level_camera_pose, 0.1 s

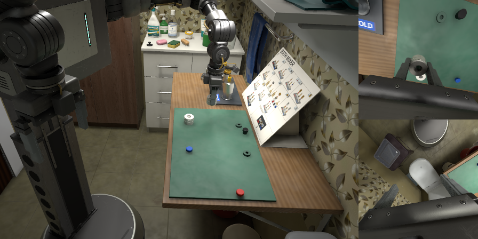R -229 351 416, 0 100 0, 44 0 90, 110. L 161 568 962, 0 100 0, -2 0 -100, 41. Base. Camera 1561, 2 58 82, 100 -4 0
R443588354500600500544500590110 L540642490500600500498500400041 B500500500

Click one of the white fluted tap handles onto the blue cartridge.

L546638503500600500498500400032
